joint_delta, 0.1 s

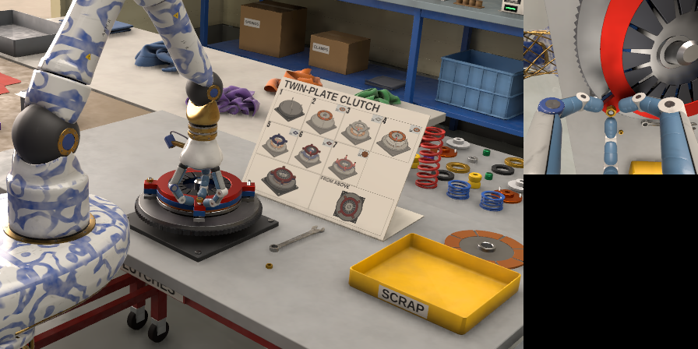R joints -9 26 -13 126 12 30 13, 422 -14 103, -1 1 -100, 89 -45 -1, 25, tips 0 -20 133, 18 10 132, -18 10 132. Torso joints 593. Base. Camera -721 -1141 822, 71 60 -37, 66 -75 6

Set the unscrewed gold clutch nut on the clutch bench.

R430508421501566508747499t500500500i500500500m500500500 B500500500
